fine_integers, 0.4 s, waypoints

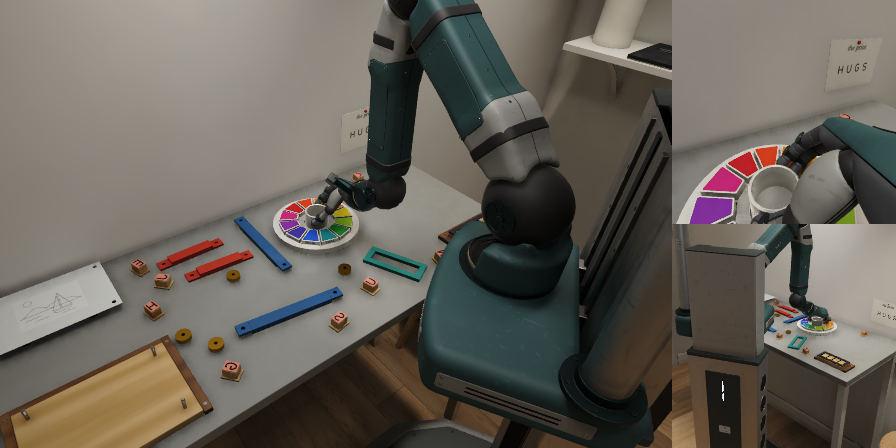R 465 -232 45, 63 17 -76, 26 -97 0, 54, tips 16 11 124, 21 80 125, 4 80 125. Base. Camera 105 580 672, 29 -75 -60, -92 -38 3
46483,-23166,4518,-28414,-3749,-10442,5382,1557,1125,12436,2112,8007,12544,408,8007,12528,0,0,0

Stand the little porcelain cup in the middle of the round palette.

46481,-23165,4902,-28409,-3755,-10445,6226,1553,824,12439,2113,8601,12545,403,8585,12532,20,0,3
